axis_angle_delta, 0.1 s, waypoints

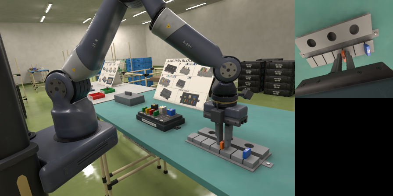R 214 -470 888, 0 0 -100, -40 -92 0, 14. Base. Camera -303 -529 1173, 83 50 -25, 50 -86 -9

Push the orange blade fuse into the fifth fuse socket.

position: 0.0 0.0 0.0; rotation: -0.99 0.08 -0.15 0.5
base: 0.0 0.0 0.0
